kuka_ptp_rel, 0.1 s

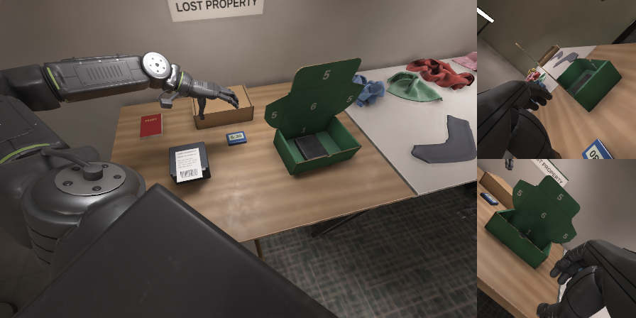R joints 70 93 -78 119 127 -32 -49, 447 -289 184, 24 28 -93, 59 71 37, 34, tips 12 16 104, 18 63 105, 3 62 105, -11 63 102, -23 64 92. L joints 56 97 -68 113 136 -36 -60, 439 340 171, 22 -25 -94, -62 71 -33, 81, tips 13 19 98, 17 -98 99, 4 -98 100, -11 -98 97, -23 -94 81. Torso joints 691. Base. Head 35 55. Camera 111 40 550, 47 32 -82, 57 -82 0

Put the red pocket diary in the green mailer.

R: GRIP(33.9)
L: PTP_REL {A1 -0.15, A2 0.65, A3 -1.19, A4 -3.90, A5 2.05, A6 -2.87, A7 -3.82}
